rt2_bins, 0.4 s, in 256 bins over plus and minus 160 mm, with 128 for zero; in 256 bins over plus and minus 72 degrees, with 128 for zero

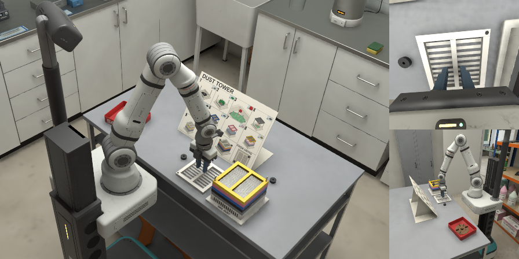R 365 -156 897, 0 0 -100, 1 -100 0, 26. Base. Camera -716 -1026 2283, 58 50 -65, 68 -73 6

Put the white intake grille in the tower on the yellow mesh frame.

0 128 127 125 128 128 128 194 128 128 128
